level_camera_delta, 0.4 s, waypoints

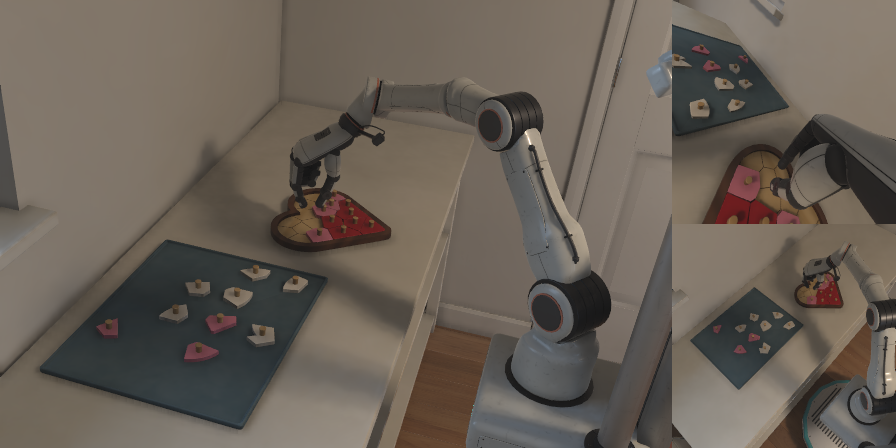R 9 902 1650, -2 100 -1, -98 -2 -17, 6, tips 22 47 177, 22 86 178, 9 61 102, -14 55 89, -31 57 81. Base. Camera 1775, 4 50 86, 100 -7 0

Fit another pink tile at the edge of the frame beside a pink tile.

R444500364501453500499t500500500i500500500m499500503r500501504l501499503 B500500500
